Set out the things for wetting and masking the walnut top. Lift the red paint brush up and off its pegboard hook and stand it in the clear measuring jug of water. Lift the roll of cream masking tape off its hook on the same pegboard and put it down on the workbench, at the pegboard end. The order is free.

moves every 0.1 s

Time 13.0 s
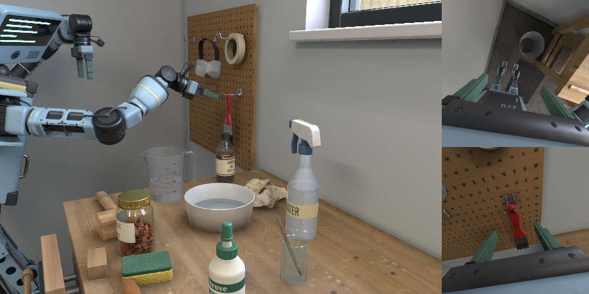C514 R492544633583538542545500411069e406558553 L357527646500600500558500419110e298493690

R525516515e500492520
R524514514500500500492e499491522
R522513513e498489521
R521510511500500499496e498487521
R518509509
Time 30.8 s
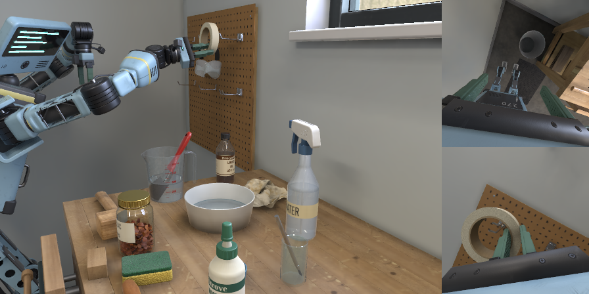C514 R489495622595487530529576443020e404532543 L357534646500600499558500419110e311515696

hold
hold
hold
R499501495499499501500
R497504488497498502500
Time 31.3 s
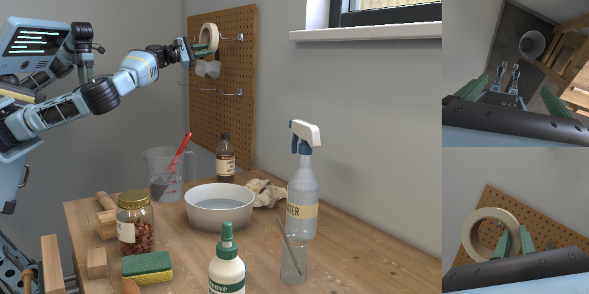C514 R489496621594488531529576442020e404532542 L357534646500600499558500419110e311515696

R495509476495497503500
R493513466492496504500
R491517457489495506500e488504454
R489519452487495507500e484504452
R489520450487495508500
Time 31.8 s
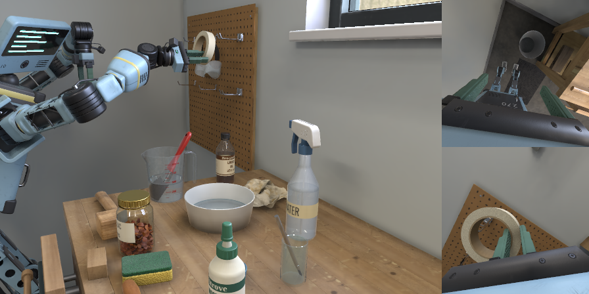C514 R484504601592504539527566430020e399534521 L357534646500600499558500419110e311515696

R489522450487495509500
R489520449488496509500
R489520449487496510500
R489520448487497511500
R489520449487497511500
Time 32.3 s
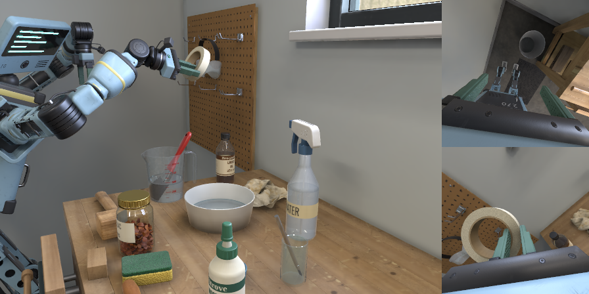C514 R478515573586530542522552418020e390541503 L357534646500600499558500419110e311515696

R489521449488498511500
R489521448488499512500
R488521447488499513500
R488520447488499513500
R488520447488500514500
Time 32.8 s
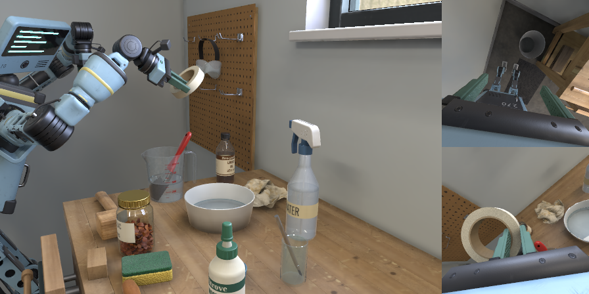C514 R471527545574557535515537408020e384547494 L357534646500600499558500419110e311515696

R488520446488501514500
R488520446489502514500
R487520446489502515500
R487520446489503516500
R487520447489504516500
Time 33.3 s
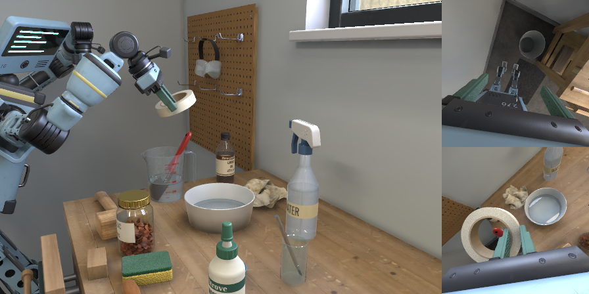C514 R464538516555581519505520402020e382549492 L357534646500600499558500419110e311515696

R488521451490504515500
R489524455492503514500
R490527462493502512500
R491530469494502511500
R492533477495501509500
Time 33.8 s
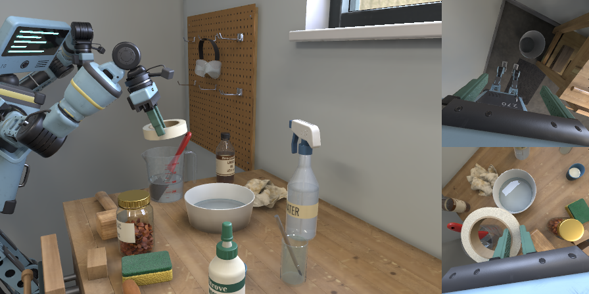C514 R458553496535593506498507400020e380551491 L357534646500600499558500419110e311515696

R494537484497500508500
R495540491498498506500
R496542497499497504500
R497543500500497503500
R497542502501497503500
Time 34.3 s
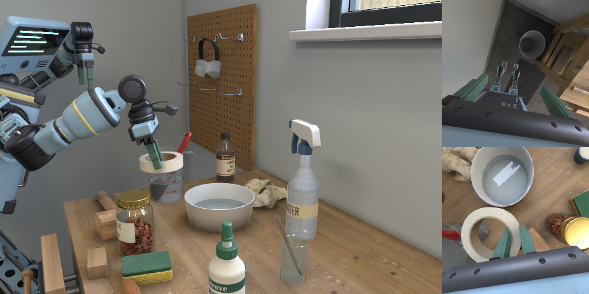C514 R456576492526596504502504400020e375558486 L357534646500600499558500419110e311515696

R497536502501497502500
R498528502500498501500
R499519502500499501500
R499511501500499501500
R500505501
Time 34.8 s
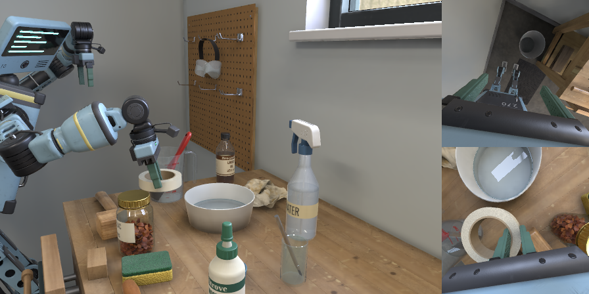C514 R455587493524597505505504400020e371562483 L357534646500600499558500419110e311515696

R500501500
R500499500501500500500
hold
hold
R500503500
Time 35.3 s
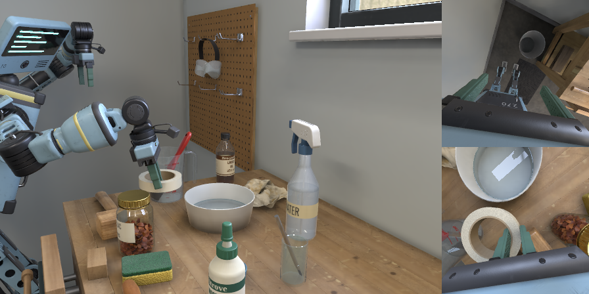C514 R455588493524597506505505400020e371562483 L357534646500600499558500419110e311515696

R500507501
R499515501
R499522501
R499528502
R499530503
